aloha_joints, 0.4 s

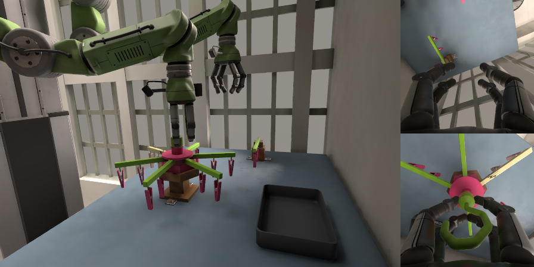R joints -43 27 22 55 132 131 42, 473 163 150, 0 0 -100, -68 73 0, 23, tips 19 -20 146, 18 19 146, -18 5 142, -18 -6 141. L joints 38 -6 82 38 62 -151 14, 431 478 258, 0 0 -100, -98 17 0, 45, tips 18 31 147, 18 -30 146, -18 -30 146, -18 30 146. Torso joints 805. Base. Camera 837 -264 283, -57 79 -21, 81 58 -5
[0.672, -0.105, 1.425, 0.667, 1.090, -2.633, 0.244, 0.36, 0.018, 0.031, 0.147, 0.018, -0.030, 0.146, -0.018, -0.030, 0.146, -0.018, 0.030, 0.146, -0.743, 0.468, 0.392, 0.962, 2.305, 2.295, 0.729, 0.18, 0.019, -0.020, 0.146, 0.018, 0.019, 0.146, -0.018, 0.005, 0.142, -0.018, -0.006, 0.141, 0.805, 0.000, 0.000, 0.000]

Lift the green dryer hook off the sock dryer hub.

[0.672, -0.104, 1.425, 0.667, 1.090, -2.633, 0.244, 0.36, 0.018, 0.031, 0.146, 0.018, -0.031, 0.146, -0.018, -0.031, 0.146, -0.018, 0.031, 0.146, -0.769, 0.396, 0.525, 0.886, 2.313, 2.278, -0.191, 0.07, 0.018, -0.004, 0.140, 0.018, -0.003, 0.137, -0.018, -0.002, 0.138, -0.018, 0.001, 0.138, 0.805, 0.000, 0.000, 0.000]
